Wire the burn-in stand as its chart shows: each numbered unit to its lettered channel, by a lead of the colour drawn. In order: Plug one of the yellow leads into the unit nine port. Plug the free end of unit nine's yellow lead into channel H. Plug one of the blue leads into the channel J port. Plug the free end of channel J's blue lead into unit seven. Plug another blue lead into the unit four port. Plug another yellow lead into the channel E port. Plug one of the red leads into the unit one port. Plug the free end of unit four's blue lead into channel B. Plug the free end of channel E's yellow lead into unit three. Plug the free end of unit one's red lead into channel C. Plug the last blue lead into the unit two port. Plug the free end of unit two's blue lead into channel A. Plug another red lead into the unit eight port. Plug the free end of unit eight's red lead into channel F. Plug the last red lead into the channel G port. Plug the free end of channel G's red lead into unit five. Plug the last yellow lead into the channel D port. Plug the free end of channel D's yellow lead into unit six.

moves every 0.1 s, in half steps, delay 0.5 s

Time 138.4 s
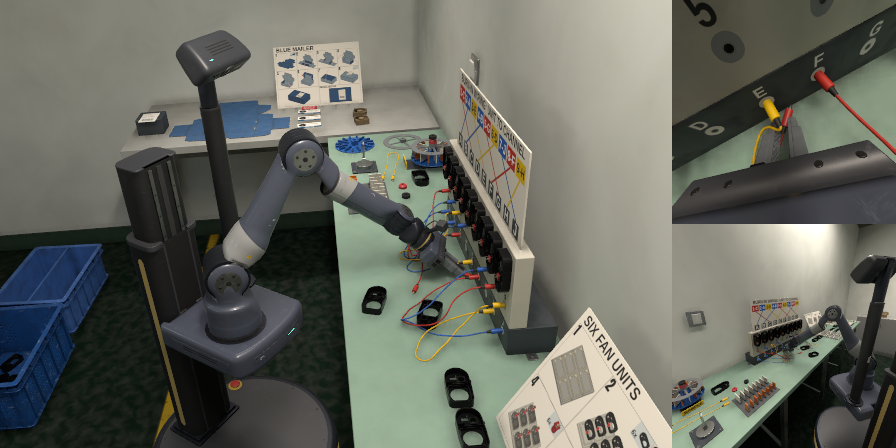C530 R574736587573566483477499403013e473639582

R479498495501504502500
R473498491502508504495
R476500483503510505500
R476500474501512506500
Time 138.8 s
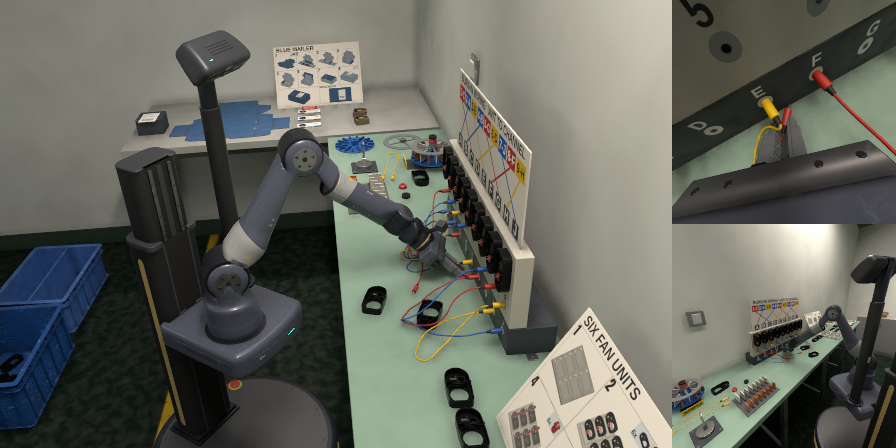C530 R574736587573566482477500403012e473639582

R481500472501514506500
R485500474502514504508
R487500480502512504500
R493500486
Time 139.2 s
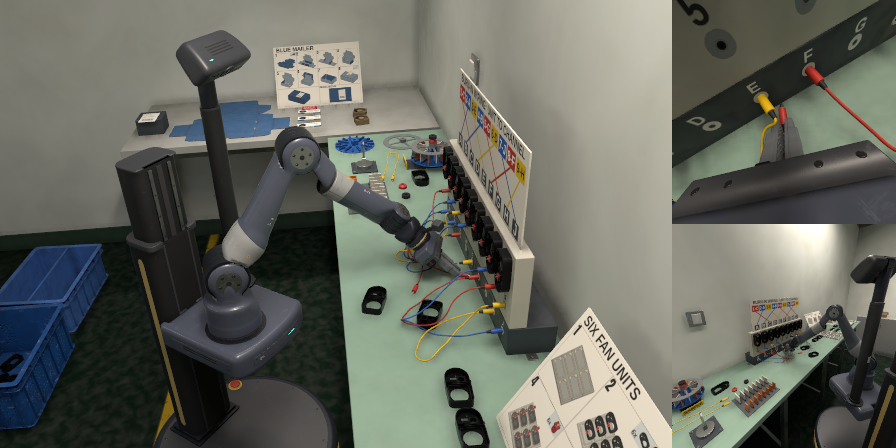C530 R571736586571568480473500404006e471638582

R496498493501502502518
hold
hold
hold
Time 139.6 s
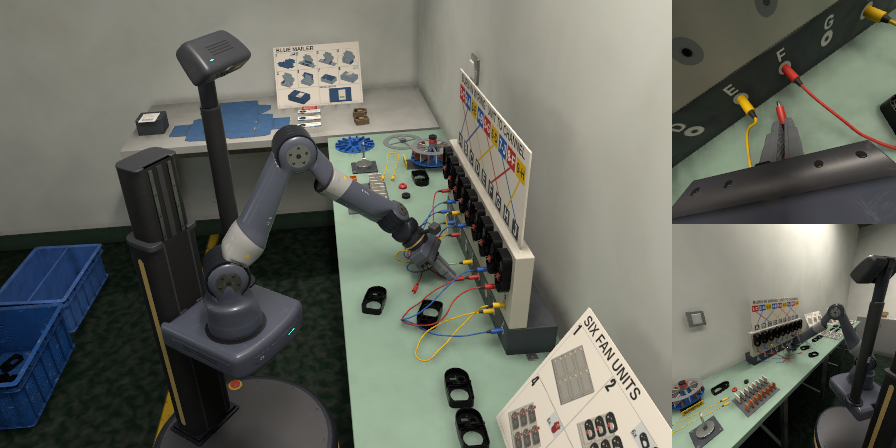C530 R567736581566570475464500407006e469637581

hold
hold
R500500500500506500500
R499500498500512500500
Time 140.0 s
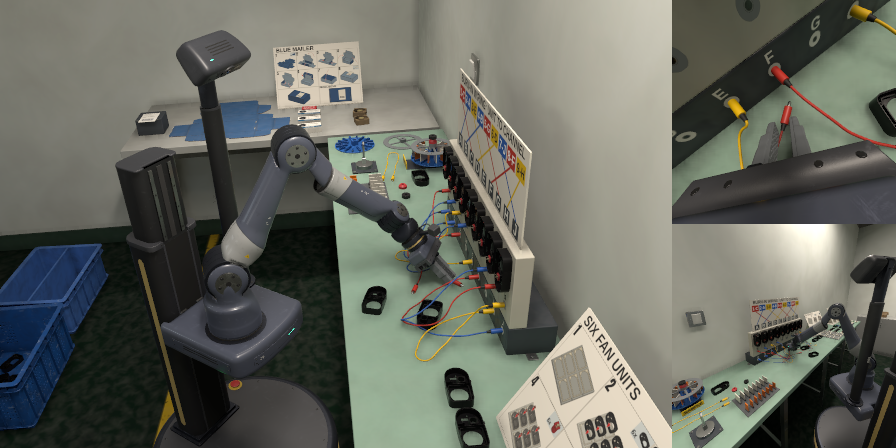C530 R566736579564572473461500408023e469636580

R501498497500516500500
R501496497501518502500
R501498497501520502500
R500498496501518502500
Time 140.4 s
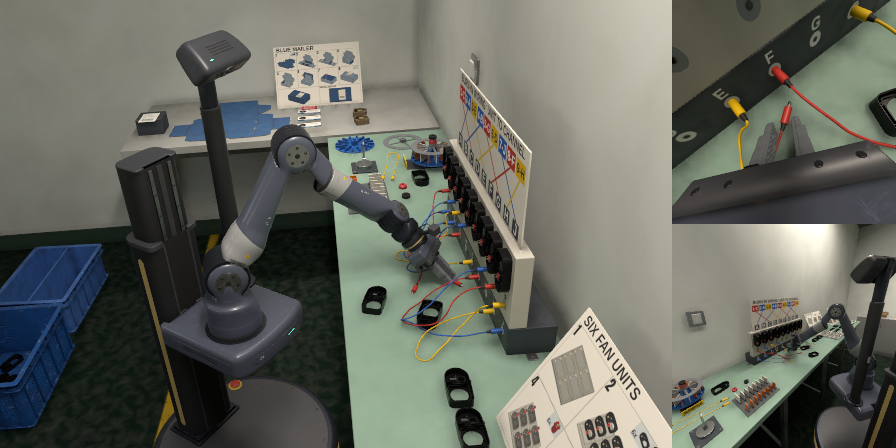C530 R566736579564572473461500408024e469636580

R502498495501518502500
R505498493500516500500
R507500492500516500500
R504500491501514502500
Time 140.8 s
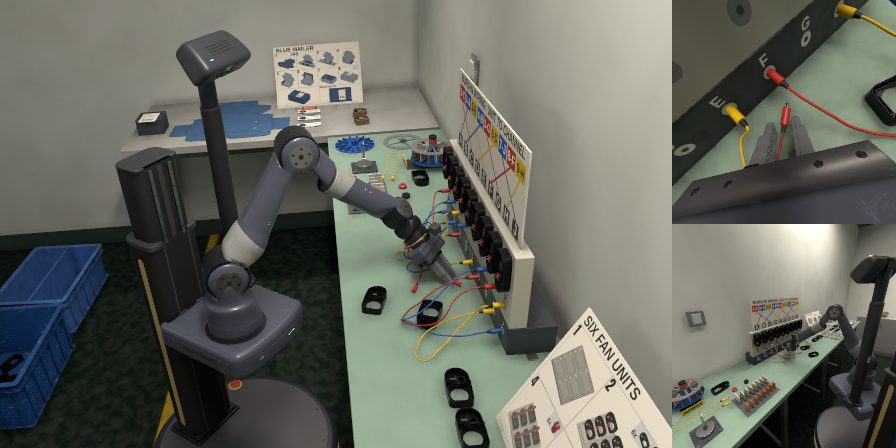C530 R566736579560572465450500414024e470638582

R504502491501510502500
R505504493500506500500
R502502495500504500500
hold
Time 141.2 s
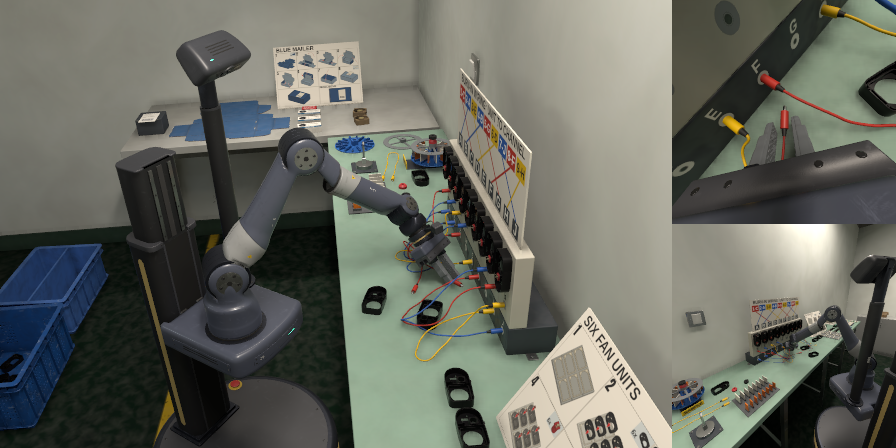C530 R567736578554573458439500421024e473640584

R501500497500500500476
hold
hold
hold
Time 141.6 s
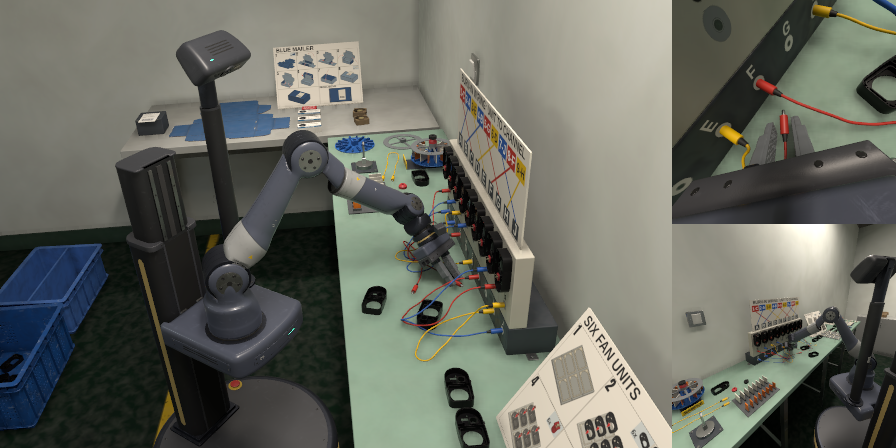C530 R568736577550574455433500425023e475642584

hold
hold
hold
hold
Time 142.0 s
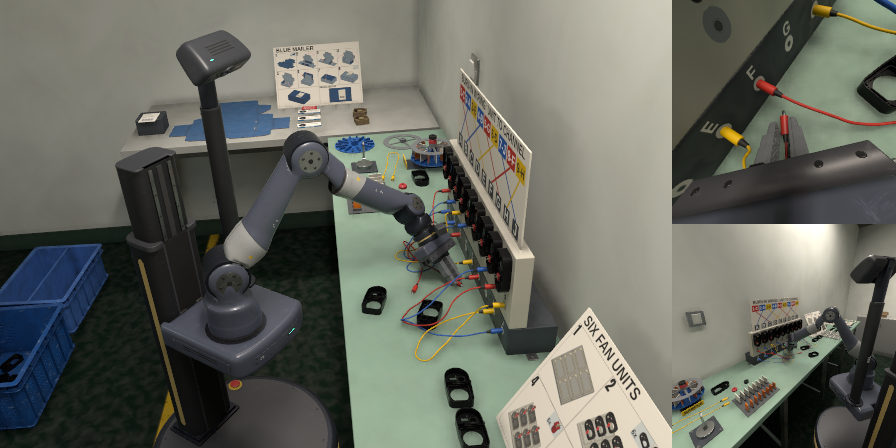C530 R569736577550574455433500426012e475642584

R496494500500494500500
R494488501501486502500
R492478502504478503500
R490472503505474504500
R490468503505472504500
R490468498503474505500
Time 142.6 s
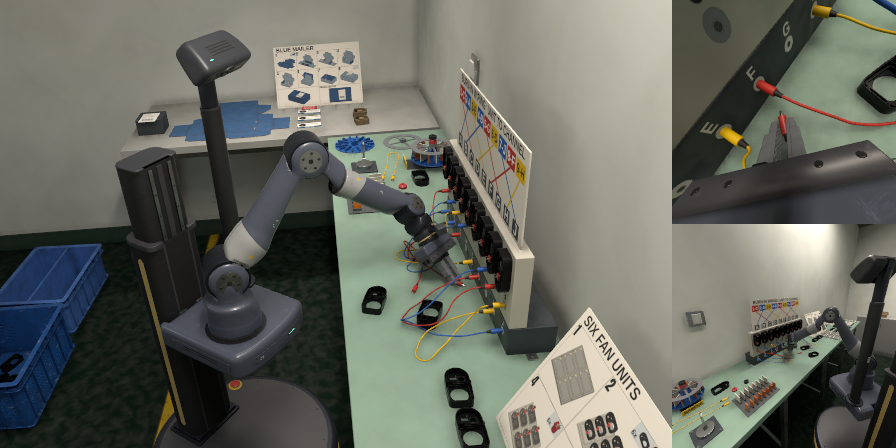C530 R569736577550574455434500425010e475642584

R490466494504474507500
R491464491504474507500
R491464487504474507500
R491468478502472508500
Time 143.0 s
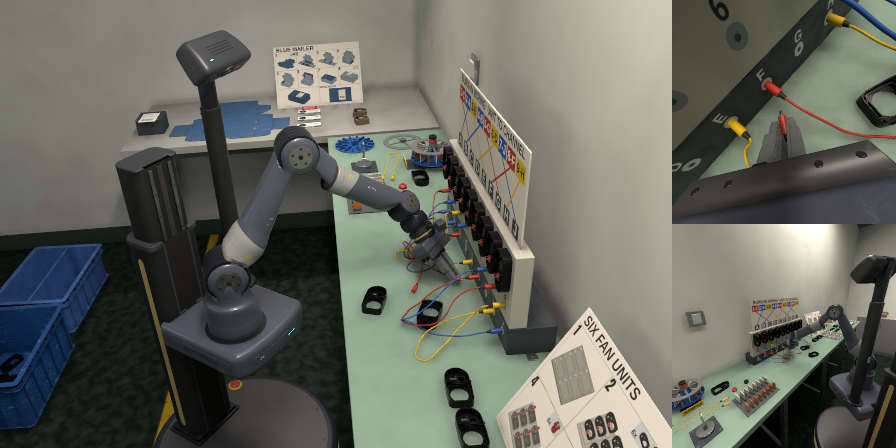C530 R567732577555576466447500415010e470638581

R493474465503472505500
R498484452501472502500
R499490442499472498500
R502494438498474496500
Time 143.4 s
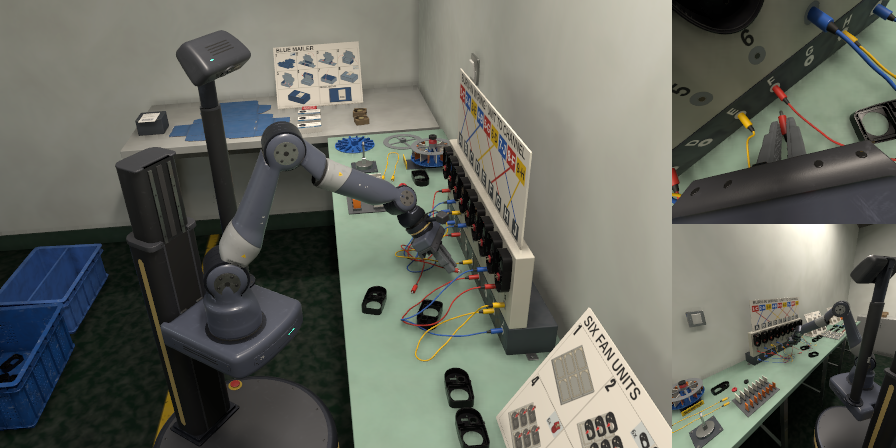C530 R565725576557580479465500406010e463633576

R507504436500476491500
R513516442500480487500
R525526456498488487500
R533530476499494489500
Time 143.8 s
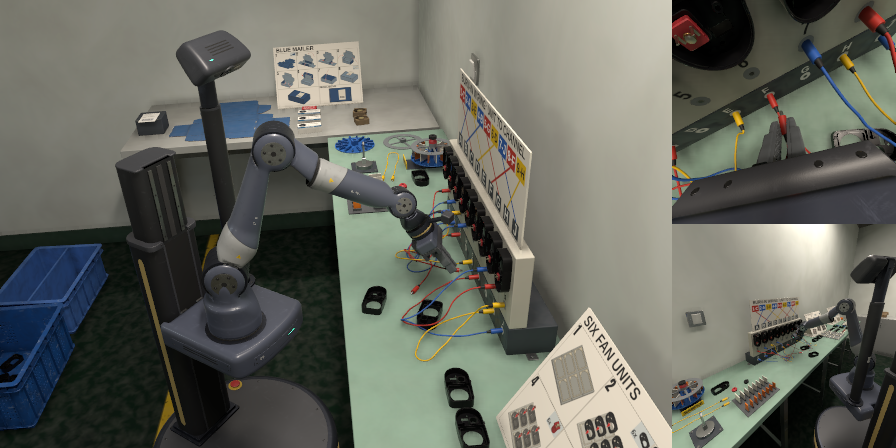C530 R564720568557582492486500401010e459630570

R530526489498498492500
R521518494
R513510498501500497500
R506504499
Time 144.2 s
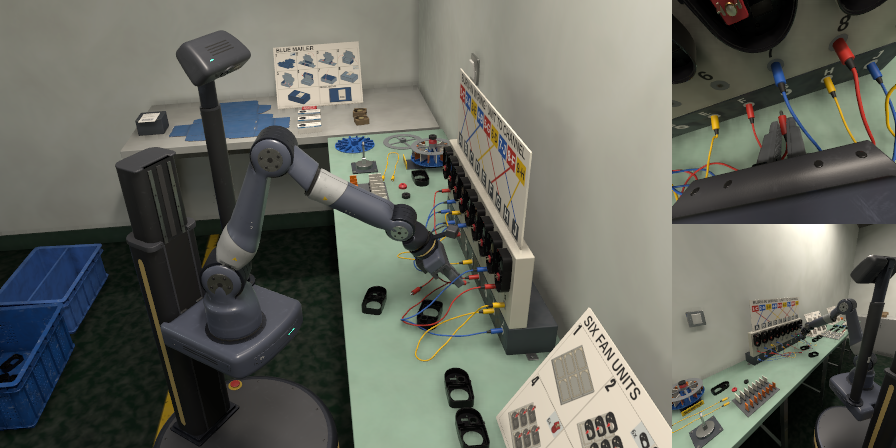C530 R567722555564577502502500400010e459630563

hold
hold
hold
hold
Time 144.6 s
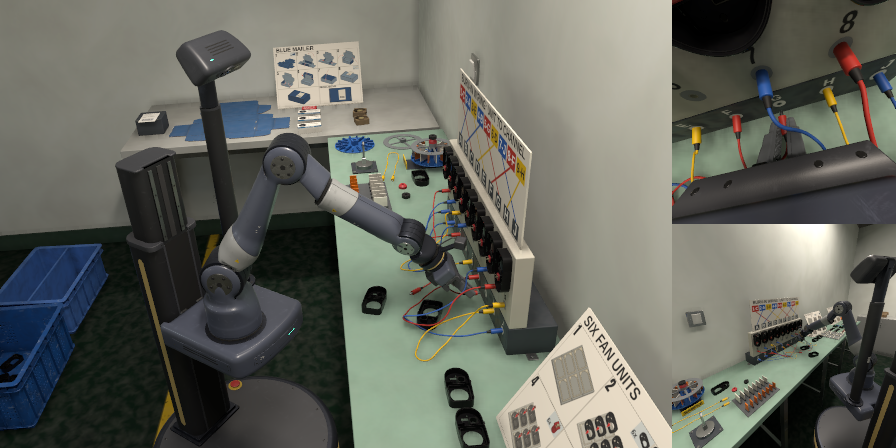C530 R573727552567574502504499400010e466634561

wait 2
R502498499500498500500
R506498499
R509498500
R512498501
R513498500
R513498500
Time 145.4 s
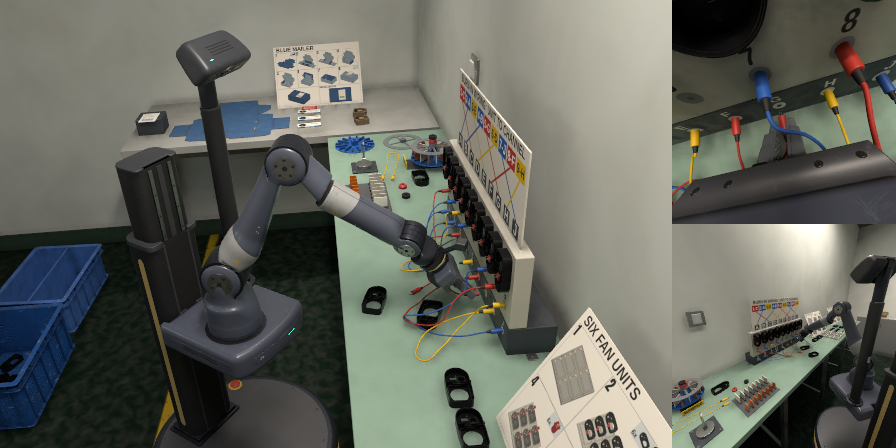C530 R574728552567574502504500400010e467635561

R518498500
R521498501
R518498500
hold
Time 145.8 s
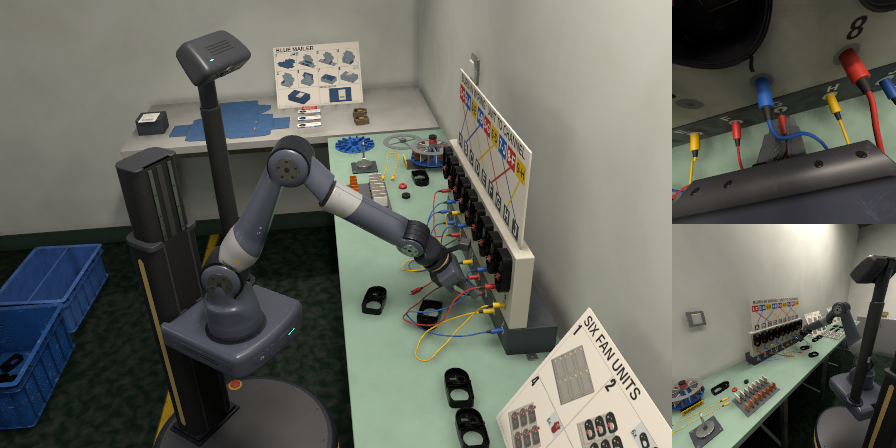C530 R576728553567574503504500400010e469636560

hold
hold
R504496500
R502496499499500498513
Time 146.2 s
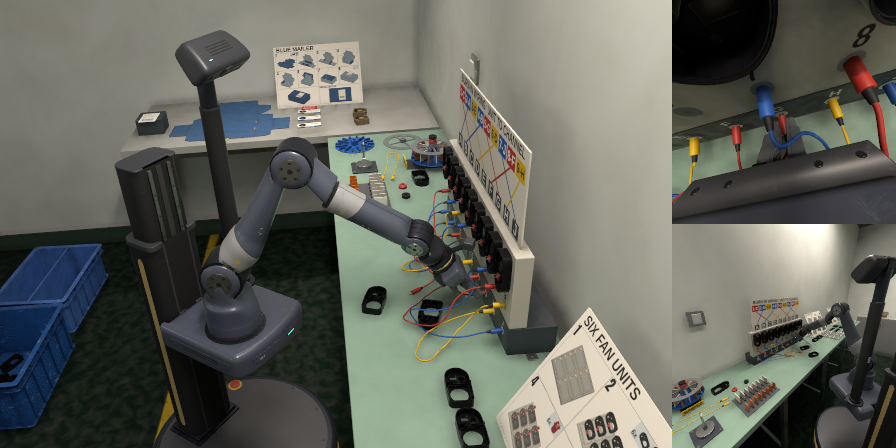C530 R578728553566575503504500400010e471637560

R500496500
hold
hold
R497496499501500497503
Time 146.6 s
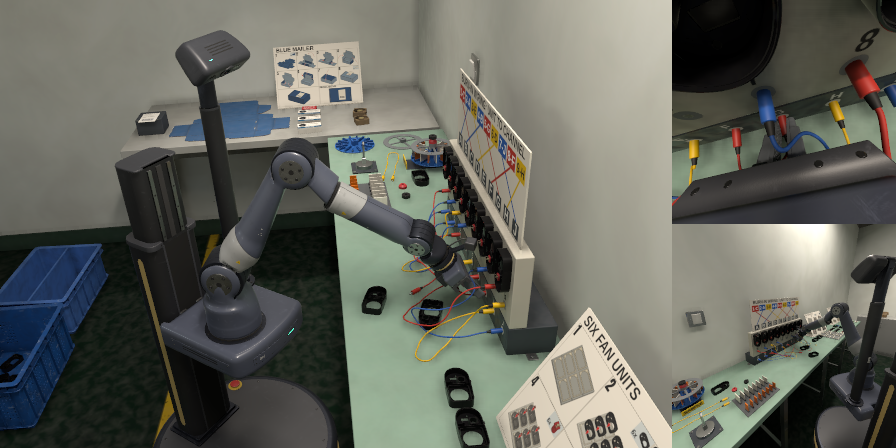C530 R578728553566575503504500400010e471637560

R486484498
R474466498500500500500
R459444499499506507500
R452430502501514515500
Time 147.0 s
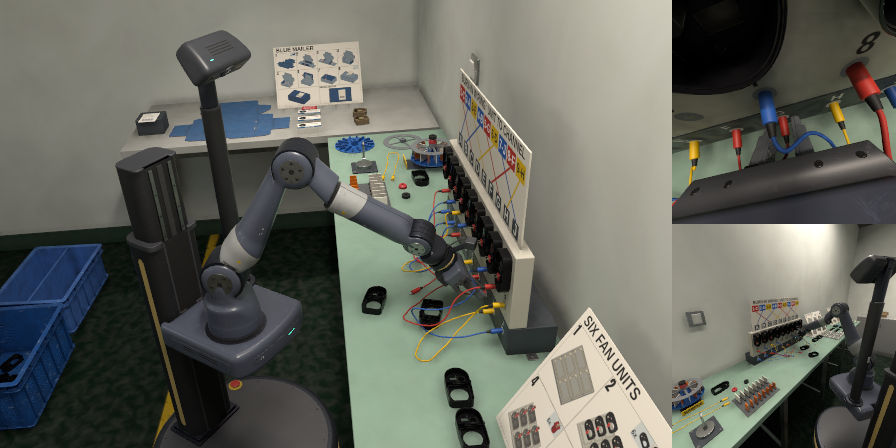C530 R579728553567575503504500400023e471637560

R458434506502526526500
R467446506504536534500
R471458506504544534500
R471464510507550530500
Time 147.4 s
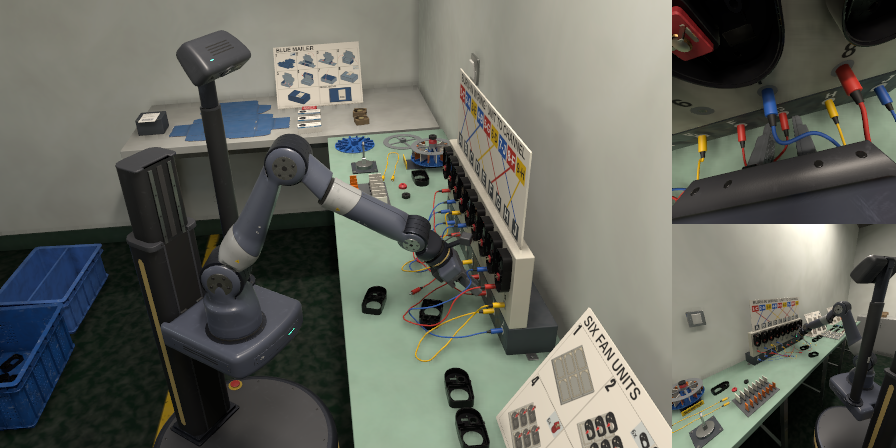C530 R575723552567575502504500400026e467635561

R471476513506552521500
R471488513505554515500
R472494515505556511500
R474498515504556507500
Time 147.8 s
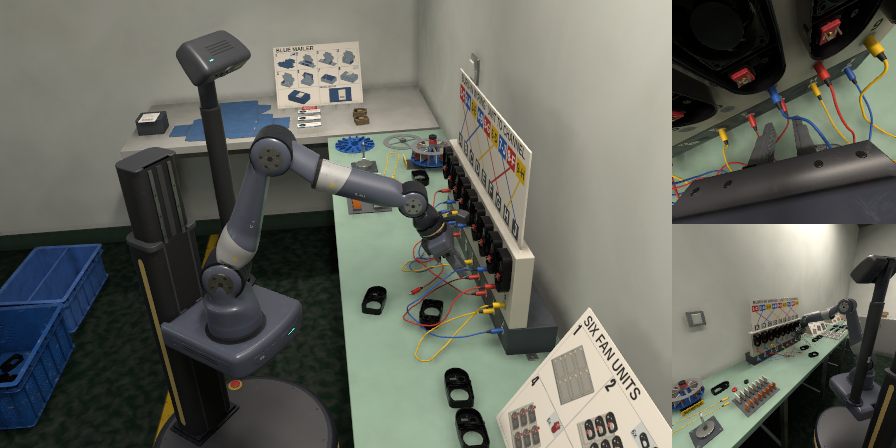C530 R566710554550586492483501402026e459630564

R472498516505556504500
R471500517505556504500
R470500515505556504500
R471500517505556502500
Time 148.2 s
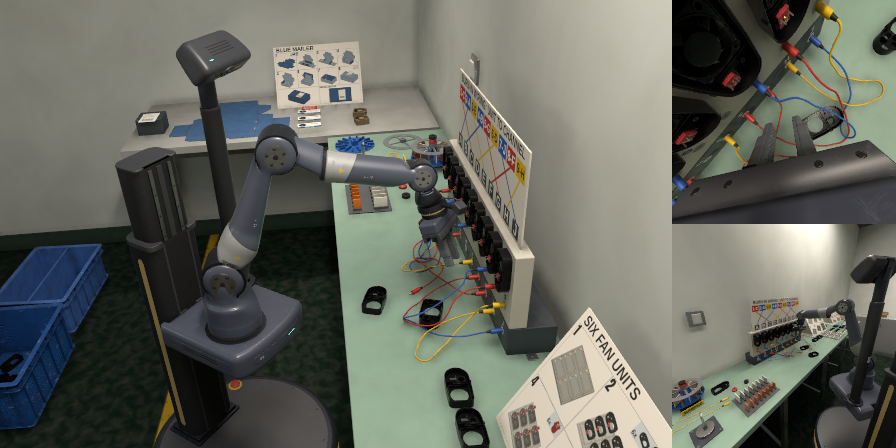C530 R560706557530593480445500417026e461631567

R473498518507554501500
R473498518507554501500
R472500519505556502500
R472502519505556502500
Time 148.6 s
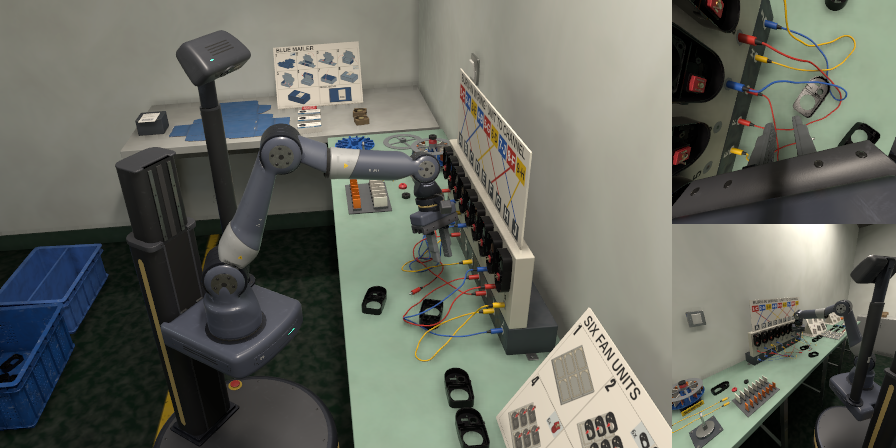C530 R554706560516595474415500447026e463632570

R472510519503556501500
R473518518498556501500
R472534516492554502500
R472548515487552505500
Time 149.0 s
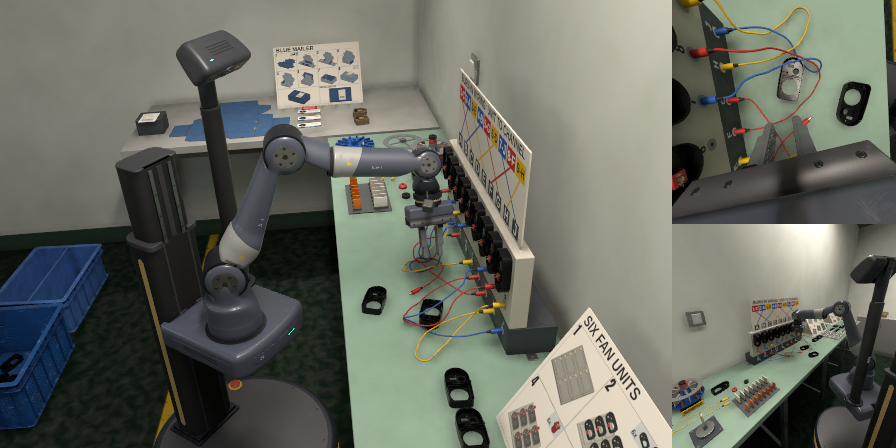C530 R549706565504596474401501487026e464633572

R474560511482544509500
R479562508479536511500
R484548504483524511500
R489530501490512507500
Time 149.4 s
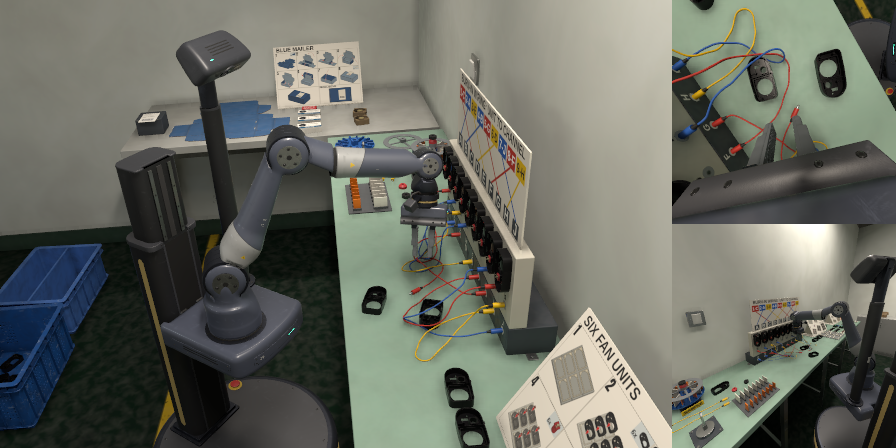C530 R543709569492596475404500530026e466634573

R496516500495506503500
hold
R497500499
R497498499500500500500
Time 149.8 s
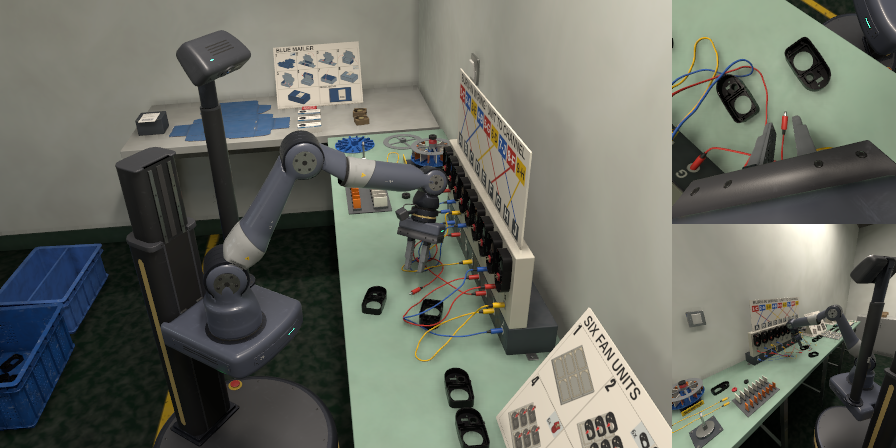C530 R538722572476591466418500558026e473639577

hold
hold
R501506497497496504500
R504516494494490505500
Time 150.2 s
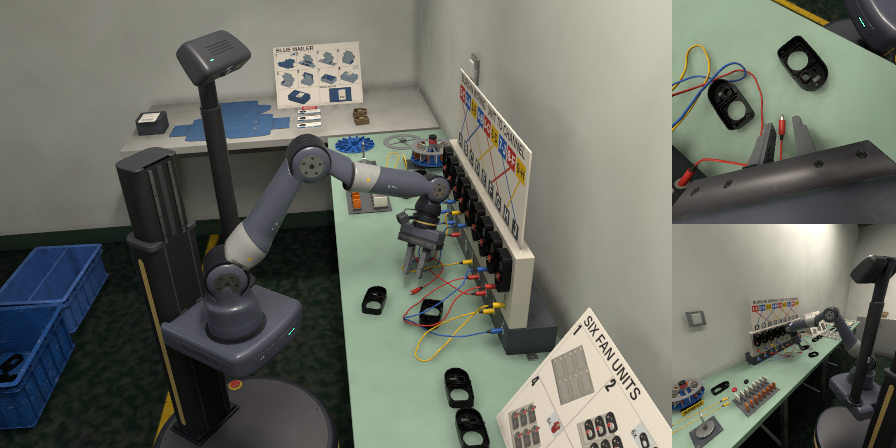C530 R538726572473589464421500561026e477642578

R508524489488484508500
R510530488487482509500
R507532492486488507500
R502530495486494507500
R499526498491498505500
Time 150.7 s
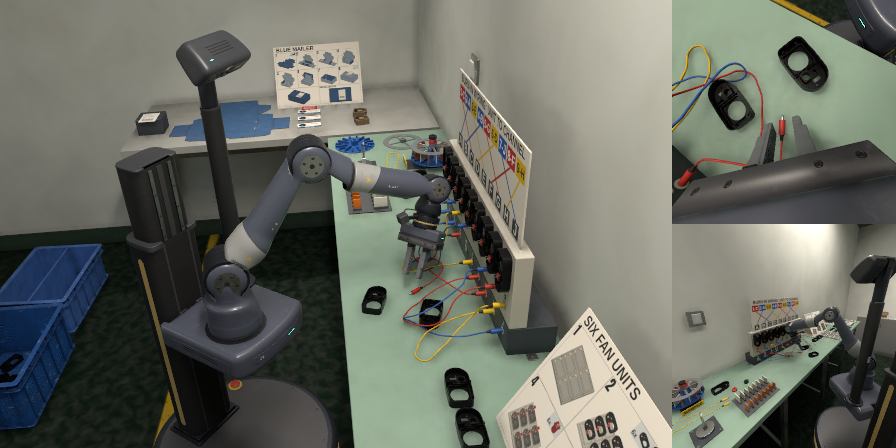C530 R538726572472589463420500560026e478643579

R497518499496500502500
R497508499
hold
hold
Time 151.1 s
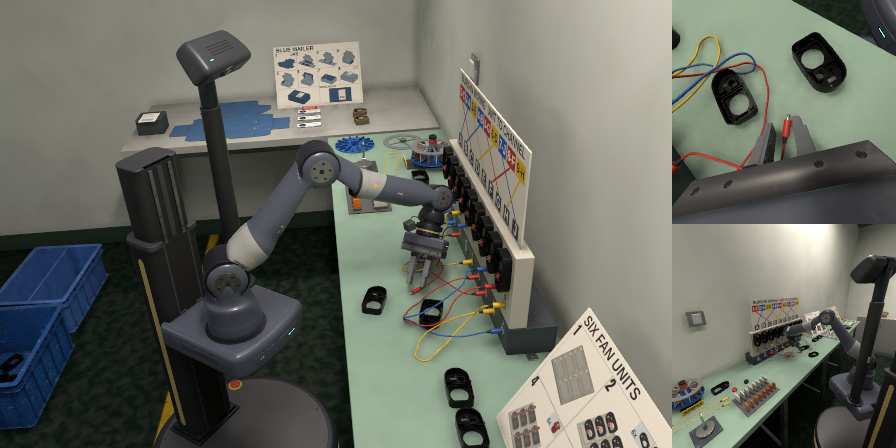C530 R540733570471583452414500551026e483648582

R499502498500500500474
hold
hold
R497502499
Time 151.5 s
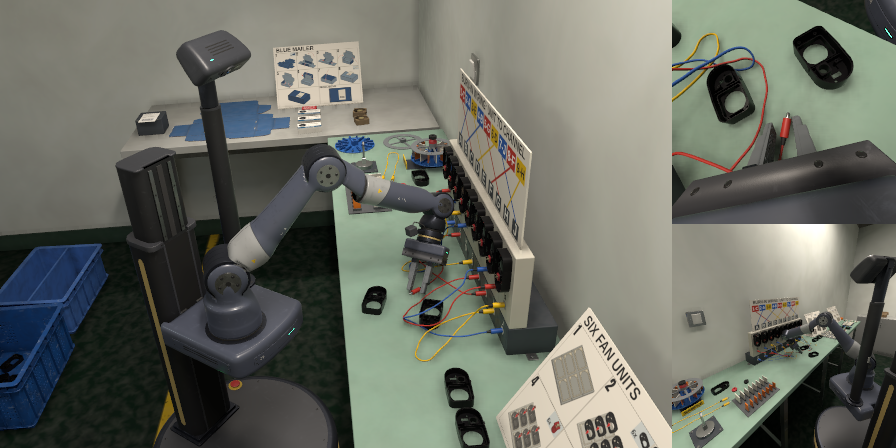C530 R540737570469580448414500551026e485651583

hold
hold
hold
hold
R495484496505500497500
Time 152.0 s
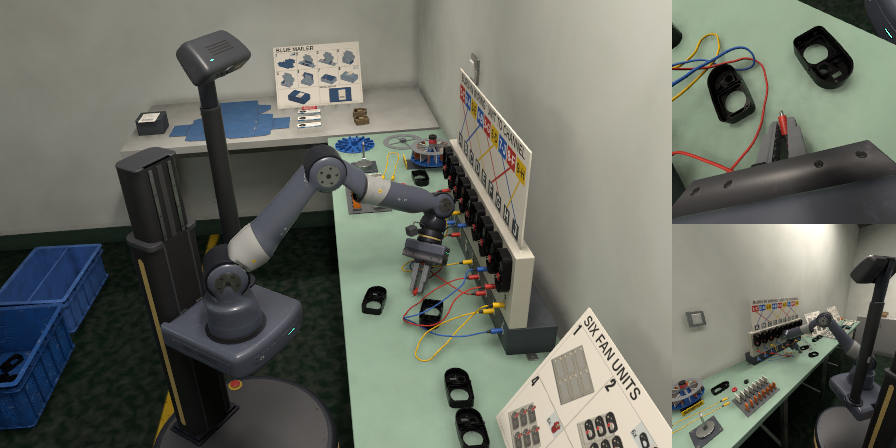C530 R540737570469579448414500551011e486652583

R493462495509496495500
R494440496509484495500
R498428501507468496500
R501432506504456498500
R505440509502448499500
R510450511500446500500
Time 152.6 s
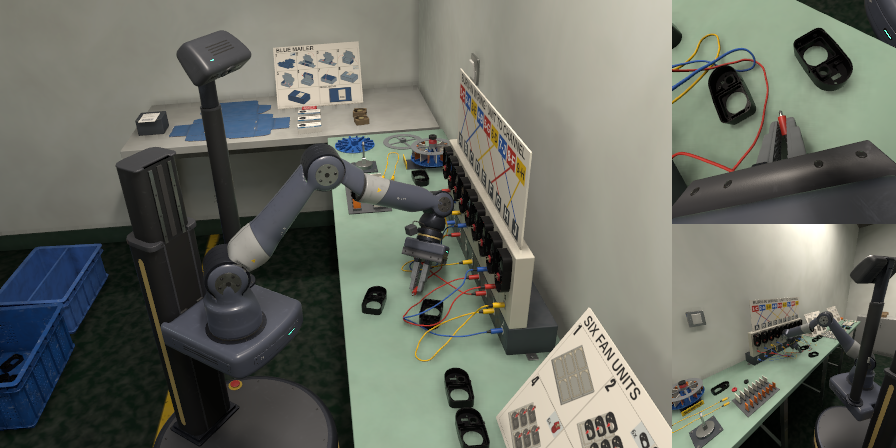C530 R540735569470581449414500550011e485650583

R513456512500444500500
R515466512499444498500
R519474515499446498500
R522480516497446499500
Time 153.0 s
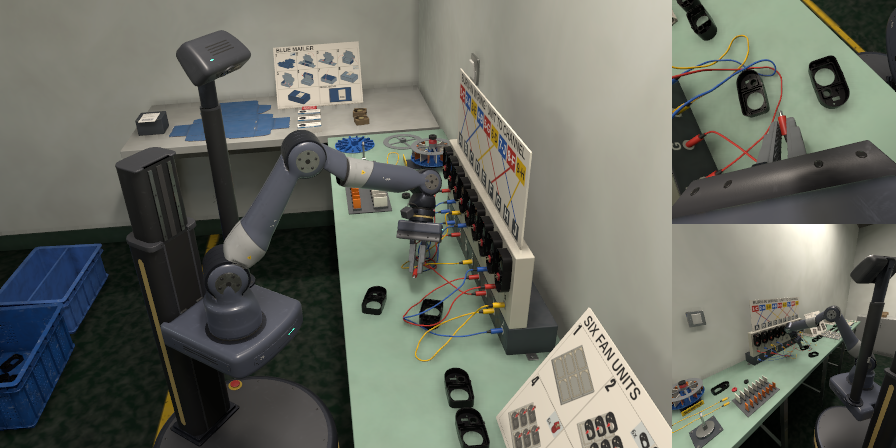C530 R540721570486584447403500526011e474640581

R523484518497446499500
R523484518499444498500
R523484518500444500500
R523484518500444500500
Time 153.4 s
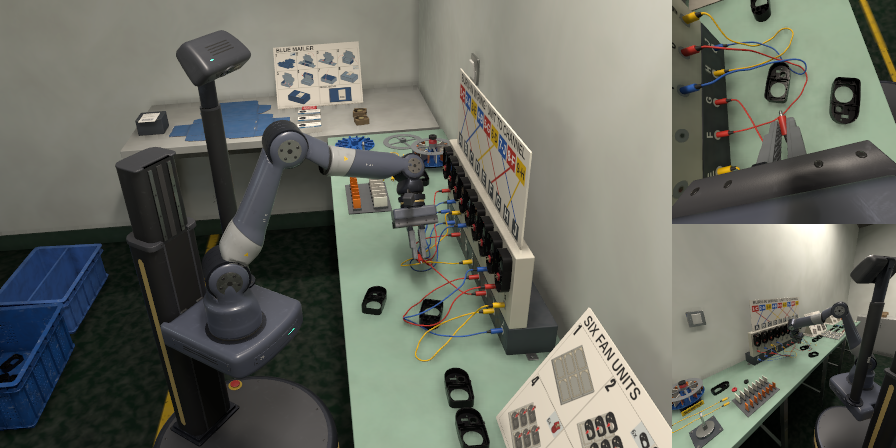C530 R543712573510583446401500483011e464634581

R522484520499444498500
R522484520499444498500
R524488521499446498500
R529492521500446496500
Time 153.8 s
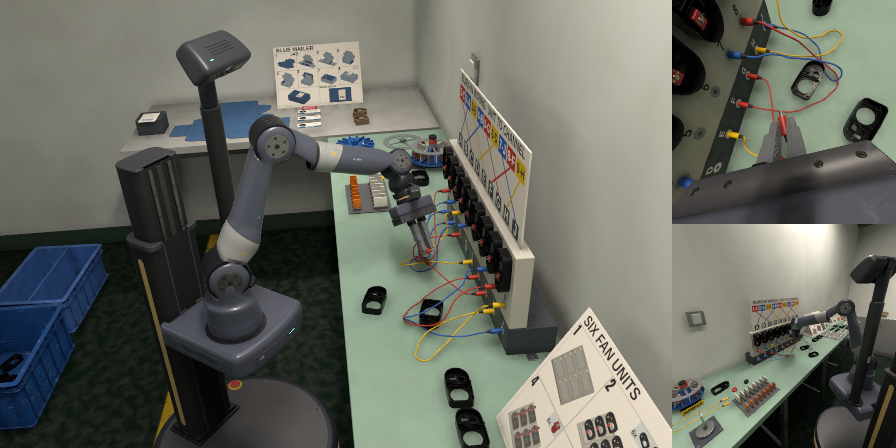C530 R548709577532582453417500444011e457630580

R532496519500444496500
R535498520500444496500
R538502521499448494500
R544512516500460496500
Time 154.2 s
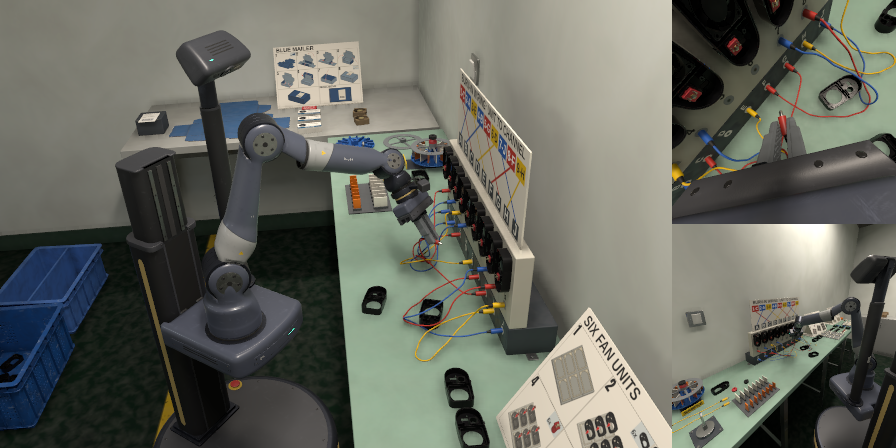C530 R554705581549582469448500415011e451627577

R548520511501472497500
R540520504499486498500
R525514501
R511508499
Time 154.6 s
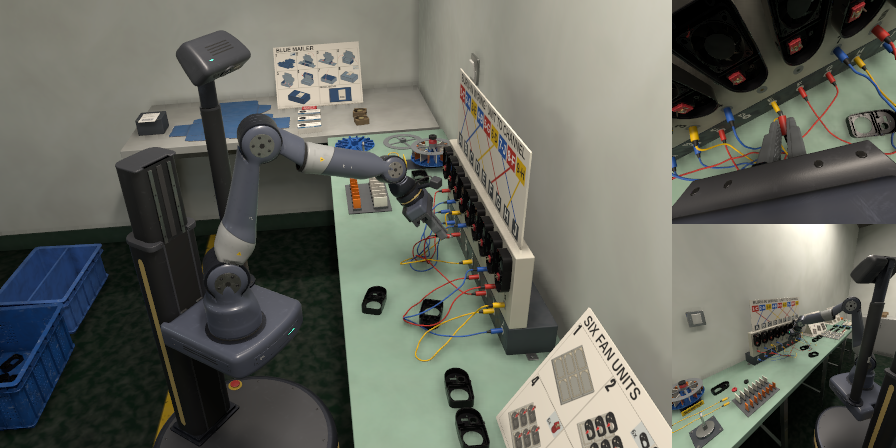C530 R562705586560580492486500401011e450626575

R504504498
R502500499
hold
hold
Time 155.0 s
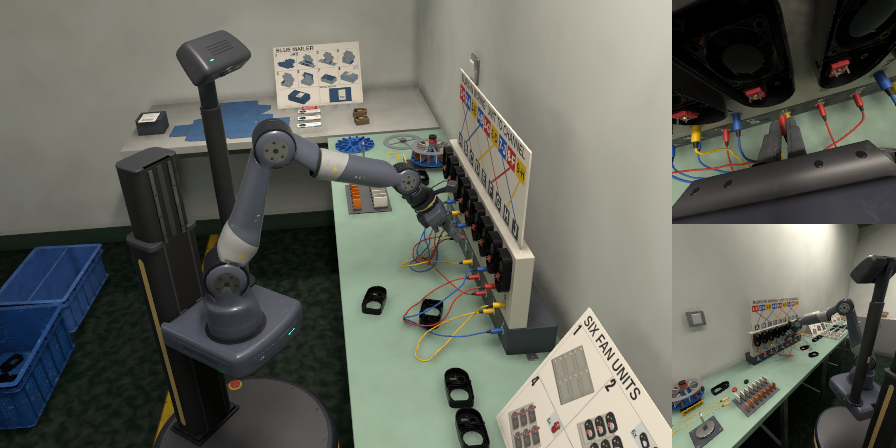C530 R571709588562579502504500400011e458630574

hold
R502498499501500502500
R506498499
R509498500
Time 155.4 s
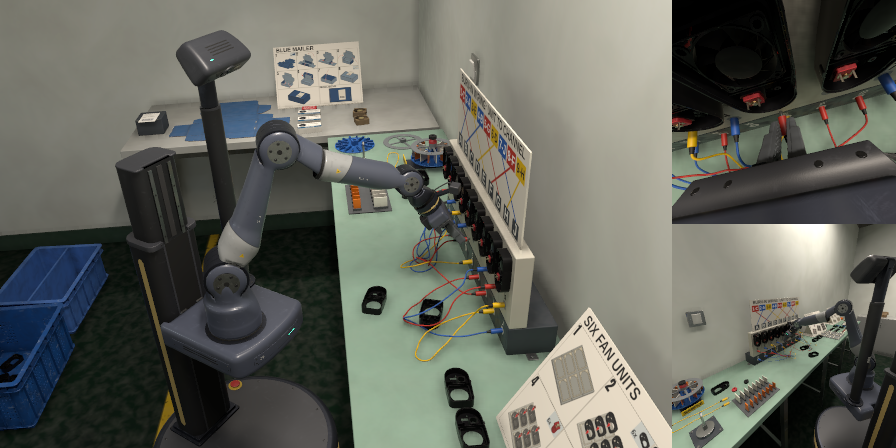C530 R573710588562579502504499400011e460631574

R511498499
R513498500
R515498499
R518498500
R521498501
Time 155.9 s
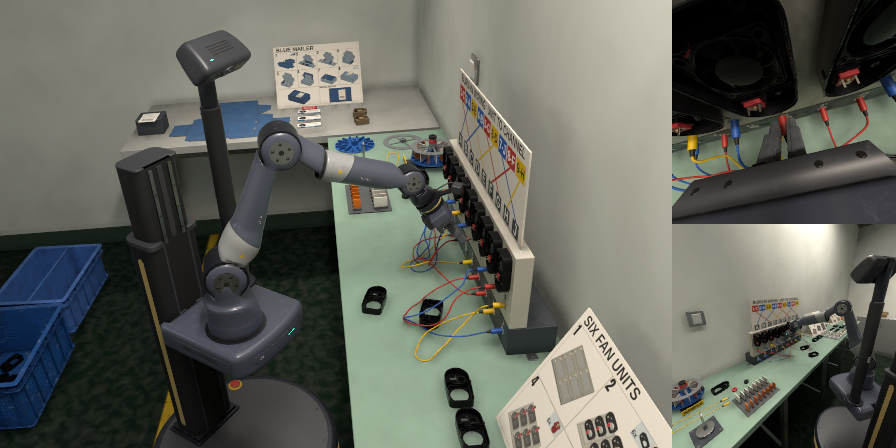C530 R574710588561579502504500400011e461631574

hold
R511498499
hold
hold
